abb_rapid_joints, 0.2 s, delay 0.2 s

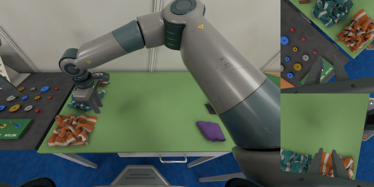R joints 108 -13 -103 93 -72 72 15, 428 214 925, -1 -1 -100, -100 7 1, 28. L joints 110 85 -91 109 97 -107 -14, 447 562 1028, 1 0 -100, -63 -77 -1, 31. Torso joints 644. Base. Head 0 48. Camera 133 4 1367, 67 0 -75, 0 -100 0
T_ROB_R: MoveAbsJ [108.2,-13.1,-103.4,93.5,-72.2,72.2,15.4], vmax, fine, tool0;
T_ROB_R: g_MoveTo 28.0;
T_ROB_L: MoveAbsJ [109.9,84.7,-90.6,108.6,97.5,-107.3,-14.4], vmax, fine, tool0;
T_ROB_L: g_MoveTo 30.9;
Set_torso [643.7];
Set_base [0.0,0.0,0.0];
Set_head [0.1,48.0];

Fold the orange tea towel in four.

T_ROB_R: MoveAbsJ [103.9,-21.2,-106.5,84.1,-73.9,70.6,18.2], vmax, fine, tool0;
T_ROB_L: MoveAbsJ [109.7,84.9,-90.4,107.4,97.1,-107.7,-19.4], vmax, fine, tool0;
Set_base [0.0,0.2,0.0];
